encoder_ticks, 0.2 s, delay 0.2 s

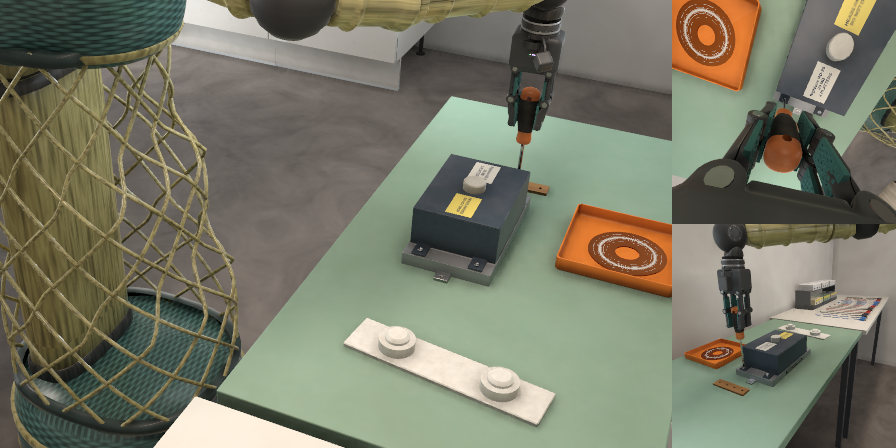R joints 84 14 85 76 -94 -83 -31, 832 96 1008, 0 1 -100, -100 -6 0, 30. Torso joints 805. Camera 1088 -1362 1701, -32 78 -54, 92 40 3
3009,2206,3020,2914,981,1109,1695,30,805

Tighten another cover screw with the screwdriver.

3002,2205,3031,2911,971,1097,2232,21,804
